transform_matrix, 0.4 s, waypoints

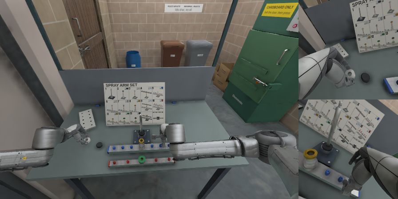R 570 -103 58, 1 9 -100, 100 -4 1, 36, tips 13 15 126, 16 87 127, 7 47 80, -11 43 71. L 585 326 81, 8 -32 -95, -97 -25 0, 18, tips 14 -23 135, 17 -66 136, 7 -48 70, -11 -46 62. Base. Head -4 37. Camera 141 -4 674, 80 -5 -60, -6 -100 0
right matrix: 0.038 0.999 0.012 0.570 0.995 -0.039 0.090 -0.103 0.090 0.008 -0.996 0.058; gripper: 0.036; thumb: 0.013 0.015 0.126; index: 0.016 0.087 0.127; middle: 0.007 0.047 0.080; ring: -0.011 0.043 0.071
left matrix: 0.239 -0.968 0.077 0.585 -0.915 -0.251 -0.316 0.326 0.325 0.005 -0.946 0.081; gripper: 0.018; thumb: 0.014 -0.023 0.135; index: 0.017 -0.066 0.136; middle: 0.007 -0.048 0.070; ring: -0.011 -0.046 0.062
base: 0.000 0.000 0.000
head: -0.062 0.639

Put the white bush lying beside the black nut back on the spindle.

right matrix: 0.007 1.000 0.000 0.548 1.000 -0.007 0.003 -0.119 0.003 0.000 -1.000 0.054; middle: 0.007 0.047 0.079
left matrix: 0.204 -0.977 0.063 0.605 -0.923 -0.213 -0.321 0.248 0.327 0.007 -0.945 0.135; gripper: 0.003; thumb: 0.015 -0.031 0.134; index: 0.018 -0.059 0.134; middle: 0.007 -0.047 0.071; ring: -0.011 -0.046 0.063
